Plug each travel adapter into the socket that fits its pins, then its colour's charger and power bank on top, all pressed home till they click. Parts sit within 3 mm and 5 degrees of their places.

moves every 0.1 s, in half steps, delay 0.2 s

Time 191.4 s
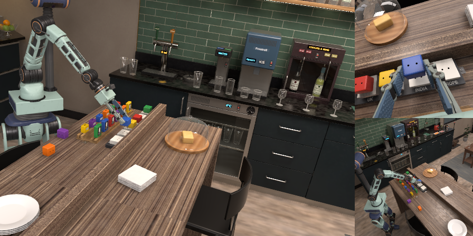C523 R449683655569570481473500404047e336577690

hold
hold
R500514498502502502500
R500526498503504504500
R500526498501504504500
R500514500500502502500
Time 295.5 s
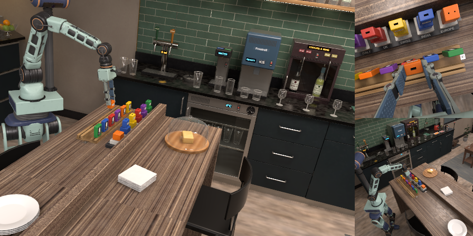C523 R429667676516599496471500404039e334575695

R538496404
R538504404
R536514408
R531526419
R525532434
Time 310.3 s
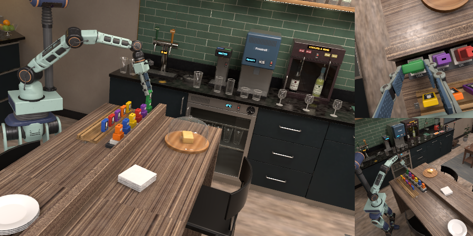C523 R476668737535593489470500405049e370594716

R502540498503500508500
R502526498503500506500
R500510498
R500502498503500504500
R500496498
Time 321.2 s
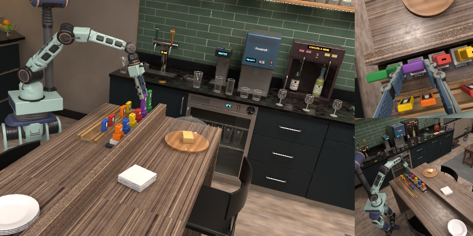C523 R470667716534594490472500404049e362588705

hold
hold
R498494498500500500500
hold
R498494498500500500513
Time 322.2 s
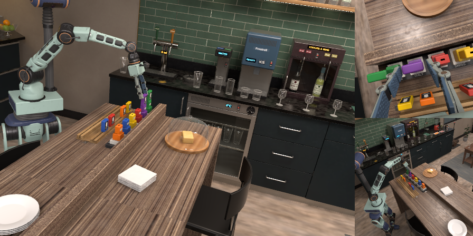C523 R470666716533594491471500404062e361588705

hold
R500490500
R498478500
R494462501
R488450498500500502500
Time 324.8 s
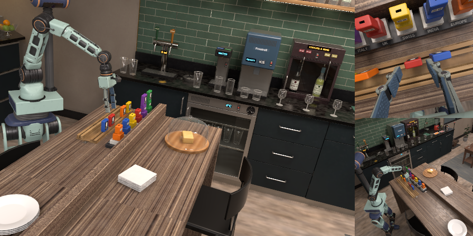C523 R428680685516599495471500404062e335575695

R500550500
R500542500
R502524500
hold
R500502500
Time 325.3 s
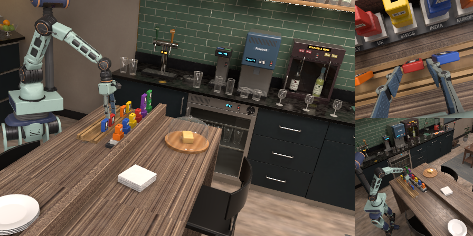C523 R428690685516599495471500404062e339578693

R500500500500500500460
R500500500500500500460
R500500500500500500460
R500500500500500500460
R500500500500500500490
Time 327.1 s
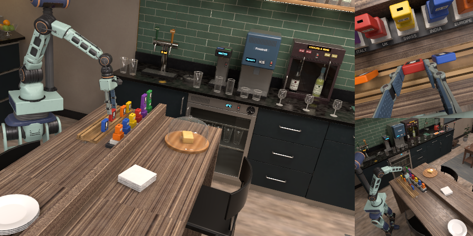C523 R431679686517598495471500404049e338576695

R571426521e541522492
R584438523500500498500
R590450526
R588468526
R580482524
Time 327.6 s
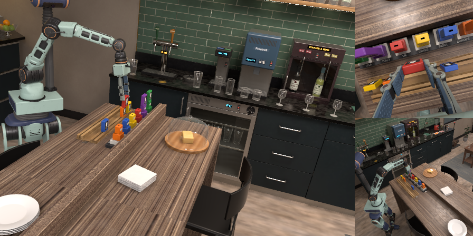C523 R451660692516599495471500404049e351583695

R559496516
R538504509501500496500
R517506504
R504506499
hold
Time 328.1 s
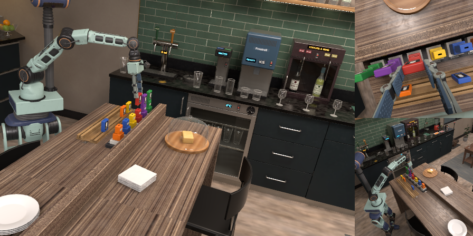C523 R464659696517598495471500404049e364592697

hold
R500500498
hold
R500500500
hold
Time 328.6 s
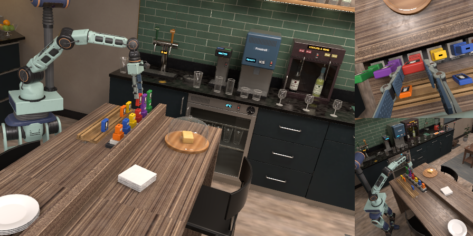C523 R464660696517598495471501404049e364592697

R500504500
R500512498
R500514498
R500512498
R500510500
R500508500
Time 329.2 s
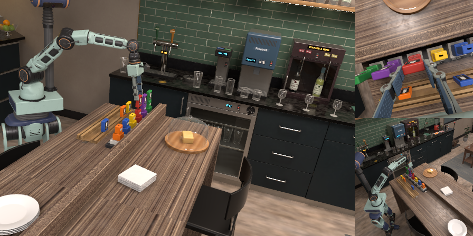C523 R464662696517598495471501404049e364593697

R500508500
R500508500
R500508500
R500508500
R500506500
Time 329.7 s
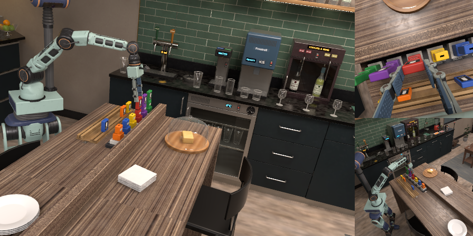C523 R465665695517598495471501404049e364593696

hold
R500500500
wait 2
R500504500
R500508500
R500514500
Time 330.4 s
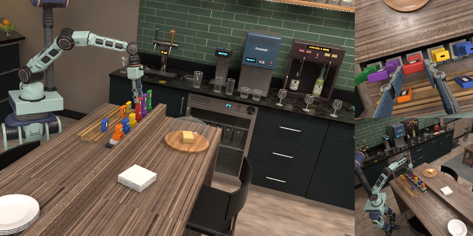C523 R465666695517598495471501404049e364593696

R500522500
R502532500500500502500
R504540497
R504546497
R502548498
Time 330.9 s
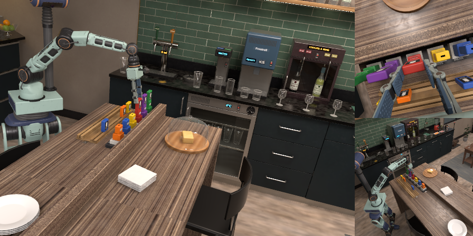C523 R464667696518598495471500404049e364593696

R502550498
R502548498503500506500
R502542498
R502534498
R502522498
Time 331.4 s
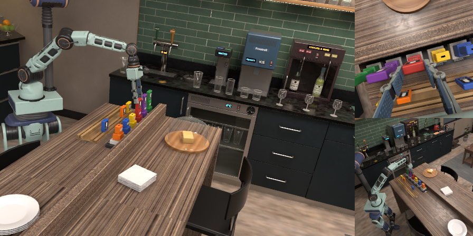C523 R464667696519598494471500404049e364593696

R500508498503500504500
R500500498
R500494498
R498494500
hold
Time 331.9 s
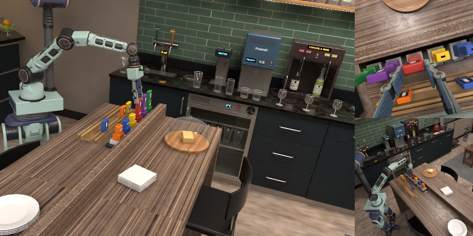C523 R465667695518598495471500404049e364593696

hold
R498494500500500502513
hold
hold
hold
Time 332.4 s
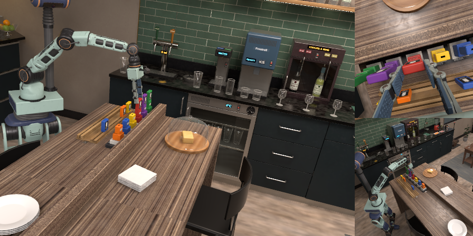C523 R465666695517598495471500404053e364593696

R500504500500500500500
hold
hold
hold
R500490500
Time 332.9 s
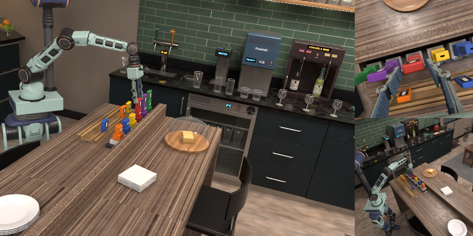C523 R464666695517598495471500404062e364593696

R498478500
R497462504
R495450509
R491448523
R483460541
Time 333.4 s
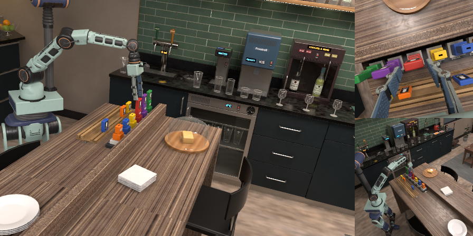C523 R464660696518598495471500404062e363592697

R476482562e480478517
R470504577
R467520583
R465528587500500502500
R467538587
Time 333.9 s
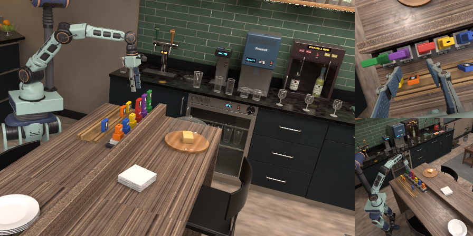C523 R457655713518598495471500404062e357585703

R469546583
R470552577
R471558570
R477562558
R484562543
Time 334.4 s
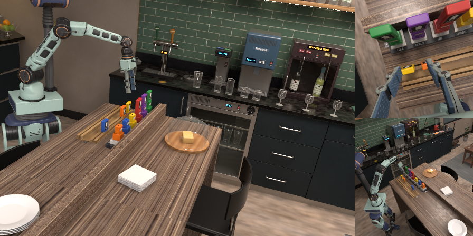C523 R448668735517598494471500404062e355581711

R490550528
R496534515
R499516506
hold
R498500500
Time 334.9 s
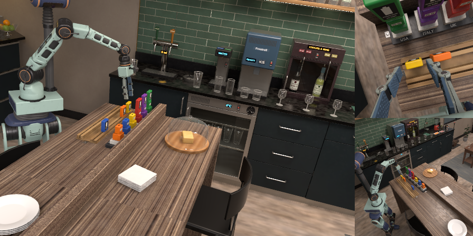C523 R446679742517598495471500404062e357583713

hold
R500502500
R500508498
R498518498
R498530500
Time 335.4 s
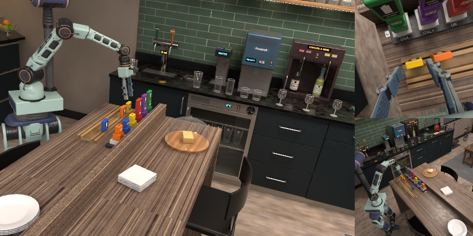C523 R446680742517598495471500404062e357583713

R500538500e515512494
R502540500
R502536500
R500524500
R500514500
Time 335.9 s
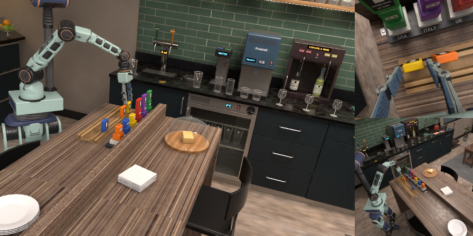C523 R445690742516599495471500404062e360585712

hold
hold
R498500500500502500460
R498500500500502500460
R500500500500500500460
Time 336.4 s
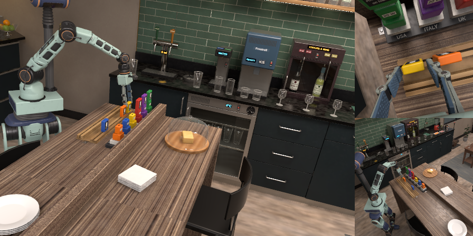C523 R445692742517598495471500404062e361586712

R500500500500500500460
R500500500500500500490
R500500500500500500490
R500500500500500500490
hold
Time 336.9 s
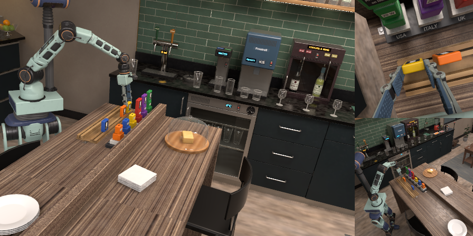C523 R445692742517598495471500404049e360586712

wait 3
R500492500
R500480498
R501460494
R502442488
R505426475
R507416463
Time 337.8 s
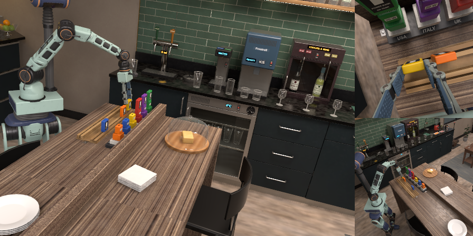C523 R445684741517598495471500404049e357583712

R509412446
R511416434
R512422426
R514430423
R515434417
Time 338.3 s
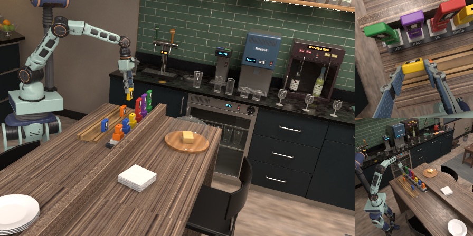C523 R448663728517598495471500404049e352580709

R517438413e504508469
R516446407e508514467
R515454405
R517468403
R519484403
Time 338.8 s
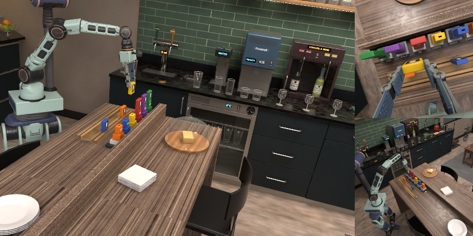C523 R452646704517598496471501404049e352582701

R518512407
R515536417
R512556438500500498500
R509564458
R505556479
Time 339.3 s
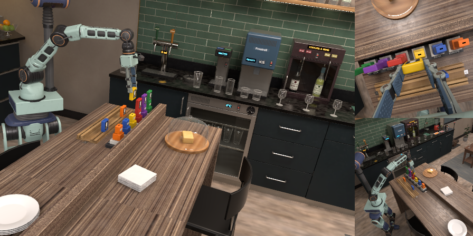C523 R457648679517599496471501404049e358589693

R503538490
R500522498
R498512500
hold
R500502500
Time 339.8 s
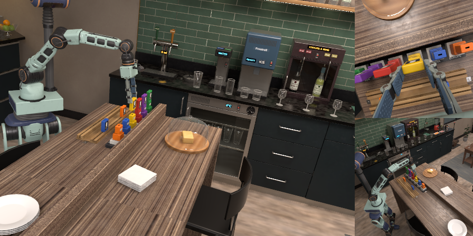C523 R458660675517598496471501404049e358591689

R500500500
hold
R500500500
R502506500
R502512500
R502512500
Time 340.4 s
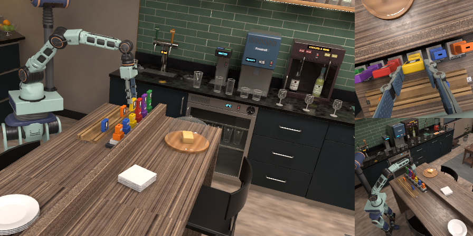C523 R458660675517598496471501404049e358591689

R500510500
R500508500
R500508500
R500508500
R500508500
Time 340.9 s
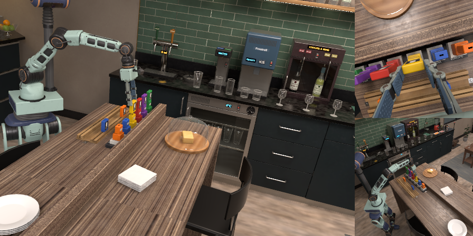C523 R458663675517598496471501404049e358591688

R500508500
R500508500
hold
hold
hold
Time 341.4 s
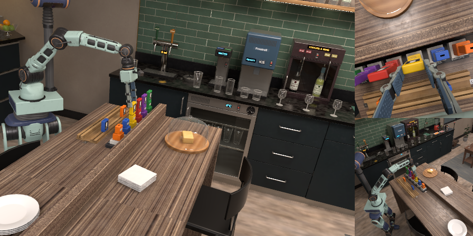C523 R458666675517598496471501404049e358592688

R500502500
R500508500
R500516500
R500520500
R502530500
R502538498
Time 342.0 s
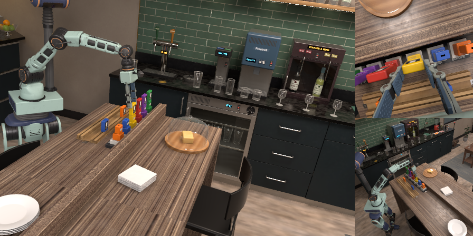C523 R458667675517598495471501404049e358592688

R504544497501498504500
R504546497
hold
hold
R502540498
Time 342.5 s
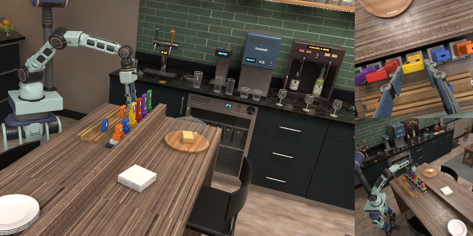C523 R458667675519598495471500404049e358592688

R502532498
R502520498
R502506498
R500498498500500502500
R500492498
